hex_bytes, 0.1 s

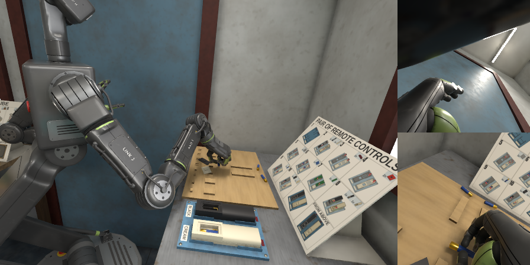R 116 407 764, 1 98 18, 100 0 -6, 0, tips 18 35 106, 19 55 108, 6 44 67, -10 41 60, -21 40 54. L -366 172 928, 82 -49 29, 50 86 6, 96, tips 15 12 123, 21 -106 124, 4 -106 125, -13 -107 122, -28 -104 102. Base. Camera 435, 3 33 94, 100 -8 0

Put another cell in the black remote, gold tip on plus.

7D27FC7A080F8027ACFFF800800800800800800800800800800800800800800800800800800800800800000800800800800800800800800800800800800800800800800800800
